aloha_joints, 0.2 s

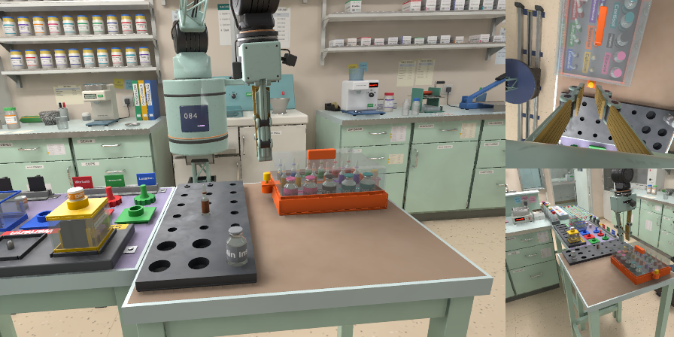R joints -15 52 94 5 36 -80, 827 226 131, -5 4 -100, 100 1 -5, 30. Torso joints 264. Base. Camera 1572 137 306, -96 8 -29, 9 100 -3
[-0.256, 0.913, 1.636, 0.085, 0.632, -1.392, 0.17, 0.264, 0.000, 0.000, 0.000]

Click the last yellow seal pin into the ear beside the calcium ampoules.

[-0.281, 0.921, 1.670, -0.002, 0.551, -1.279, 0.17, 0.264, 0.000, 0.000, 0.000]
